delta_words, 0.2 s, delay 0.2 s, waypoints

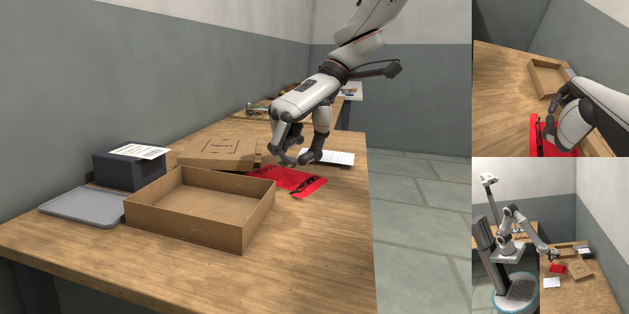R 128 224 591, -2 100 0, -93 -2 -36, 0, tips 25 53 153, 27 80 155, 9 65 87, -14 61 77, -32 60 70. Base. Camera 283, 0 33 95, 100 -1 0

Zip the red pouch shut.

R down 4 cw 1t503521490i503480489m500498507r500498505l502498505 B500500500
